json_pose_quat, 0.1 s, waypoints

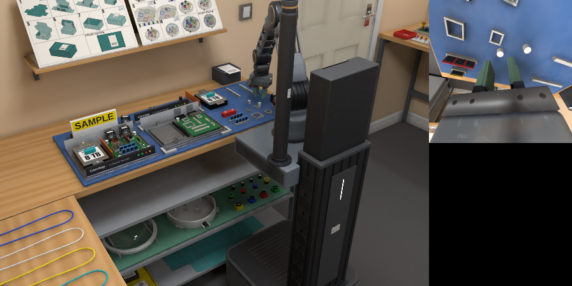R 430 -138 930, 0 0 -100, 87 49 0, 28. Base. Camera -1029 1065 1810, 72 -46 -52, -55 -83 -2
{"arm": {"position": [0.430, -0.138, 0.930], "rotation": [0.000, 0.506, 0.863, 0.001], "gripper": 0.028}, "base": [0.000, 0.000, 0.000]}

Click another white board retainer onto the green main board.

{"arm": {"position": [0.427, -0.133, 0.895], "rotation": [0.001, 0.512, 0.859, 0.001]}, "base": [0.000, 0.000, -0.001]}
